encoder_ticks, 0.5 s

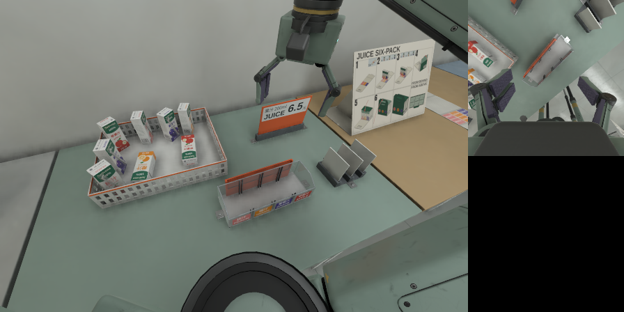R joints 66 121 -56 105 -49 110 -112, 583 -6 1112, 0 0 -100, -22 -98 0, 112. Torso joints 595. Base. Head 15 48. Camera 232 20 1323, 65 17 -74, 26 -97 0
2803,3421,1413,3239,1489,3297,775,112,595,0,0,2048,2218,2593

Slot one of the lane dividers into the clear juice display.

2869,3384,1337,3258,1428,3246,1131,81,595,0,0,2048,2217,2591
